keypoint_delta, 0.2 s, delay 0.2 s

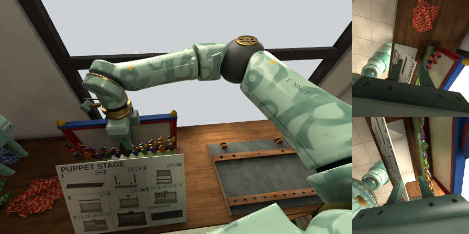R -148 356 265, 0 100 1, -12 -1 99, 40. L -415 324 172, -1 100 1, -13 -1 99, 40. Base. Camera 684, 0 69 72, 100 0 0

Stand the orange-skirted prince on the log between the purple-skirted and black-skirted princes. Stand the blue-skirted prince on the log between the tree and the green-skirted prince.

R513466474502500498502501498 L500500501499500498499499498 B500500500
